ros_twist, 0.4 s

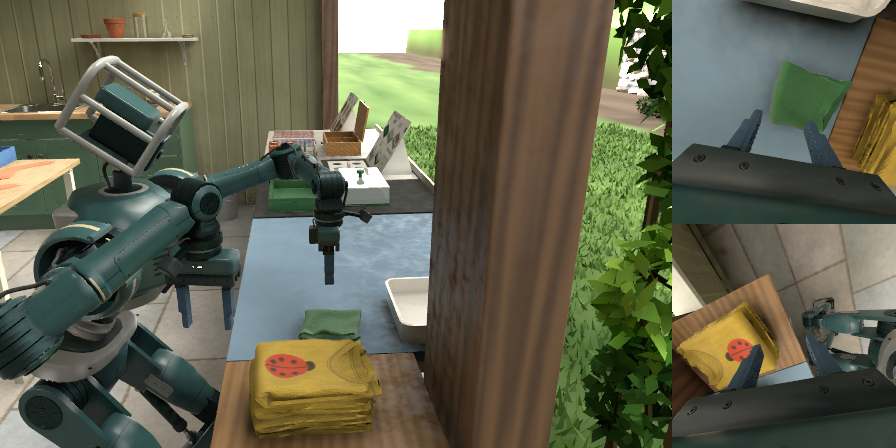R 306 -305 1003, 0 0 -100, -100 0 0, 60. L 465 68 925, 1 -4 -100, 10 -99 4, 60. Base. Camera 603 -1094 1454, -10 94 -33, 99 10 -1

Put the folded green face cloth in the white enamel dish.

right_twist: {linear: {x: 0.000, y: 0.000, z: 0.000}, angular: {x: 0.00, y: 0.00, z: 0.00}}
right_gripper: {position: 0.060}
left_twist: {linear: {x: -0.009, y: 0.065, z: 0.001}, angular: {x: 0.00, y: 0.00, z: 0.15}}
left_gripper: {position: 0.060}
cmd_vel: {linear: {x: -0.004, y: 0.004}, angular: {z: -0.147}}
